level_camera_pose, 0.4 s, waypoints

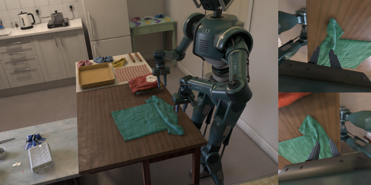R 93 757 1474, 3 98 -22, 97 2 23, 32. L 168 757 1150, -13 96 25, -97 -7 -23, 31. Base. Camera 1656, -4 48 88, 100 9 0
R523689618503598478597502523032 L542689537487596525403493477031 B500500500

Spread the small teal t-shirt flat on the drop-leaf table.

R525699606502599487597501524017 L538699548494599513403497477016
